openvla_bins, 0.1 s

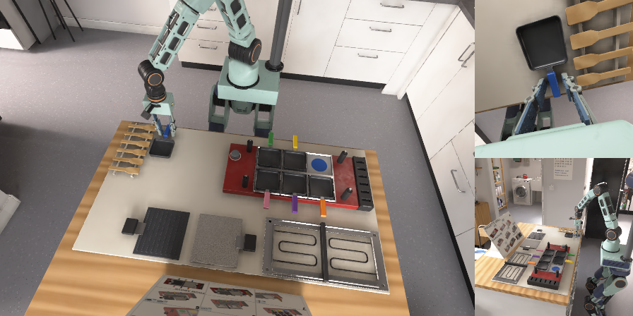R -287 -111 1112, -3 57 82, -99 -11 4, 40. Base. Camera 892, 4 -57 -82

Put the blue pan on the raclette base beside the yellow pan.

128 128 128 128 128 128 16 128 128 128
